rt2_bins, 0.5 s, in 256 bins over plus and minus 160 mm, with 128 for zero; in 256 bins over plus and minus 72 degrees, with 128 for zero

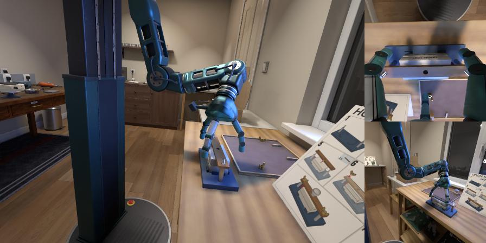R 421 -69 85, -1 0 -100, 25 97 0, 148, tips 0 -82 152, 72 41 153, -71 41 153. Base. Camera 463 -604 309, -28 92 -29, 94 32 9

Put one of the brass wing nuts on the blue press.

0 157 130 171 147 89 112 70 128 136 128 114 120 128 141 120 128 128 128 128
